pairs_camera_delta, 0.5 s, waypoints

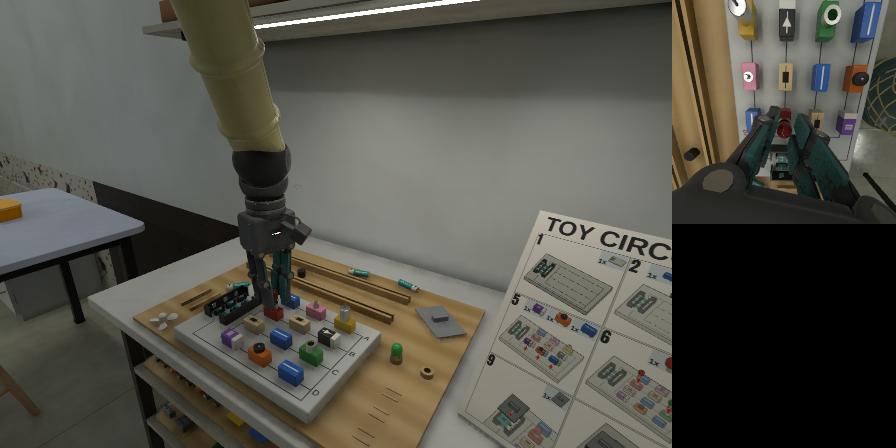R -112 117 615, 0 94 35, -77 22 -60, 21. Camera 1213, 1 -94 -35

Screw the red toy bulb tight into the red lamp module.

position x=+0 y=+0 z=-2 rotation rx=+0.4 ry=-62.0 rz=-23.2
